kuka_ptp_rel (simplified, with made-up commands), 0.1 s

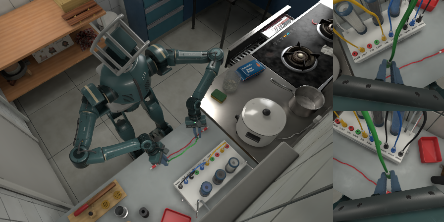R joints 97 42 -103 116 -115 62 39, 495 -102 166, 47 21 -86, 63 -76 17, 12. L joints 100 47 -106 118 -113 60 37, 489 133 168, 47 -20 -86, -62 -76 -17, 12. Torso joints 392. Base. Camera 839 -303 1424, -41 28 -87, 63 78 -5

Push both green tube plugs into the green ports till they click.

R: PTP_REL {A1 -2.10, A2 -1.27, A3 0.75, A4 -0.96, A5 -4.43, A6 -1.75, A7 4.39}
R: GRIP(0.0)
L: PTP_REL {A1 -1.85, A2 1.78, A3 0.45, A4 -0.41, A5 -3.40, A6 -3.14, A7 2.43}
L: GRIP(0.0)
